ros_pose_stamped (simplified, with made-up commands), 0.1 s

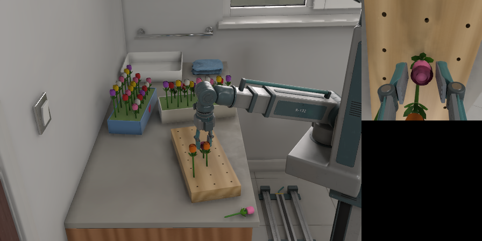R 427 386 118, 7 -5 -100, -57 -82 0, 35. Base. Camera -293 1513 983, 51 -70 -49, -82 -58 -3
pose: {position: {x: 0.4275, y: 0.3860, z: 0.1178}, orientation: {x: 0.954, y: -0.297, z: 0.040, w: 0.012}}
gripper: {position: 0.0349}
base: {forward: 0.0000, left: 0.0000, turn_left: 0.000}

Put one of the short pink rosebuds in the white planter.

pose: {position: {x: 0.4272, y: 0.3860, z: 0.1158}, orientation: {x: 0.954, y: -0.297, z: 0.040, w: 0.011}}
gripper: {position: 0.0228}
base: {forward: 0.0001, left: -0.0001, turn_left: 0.000}
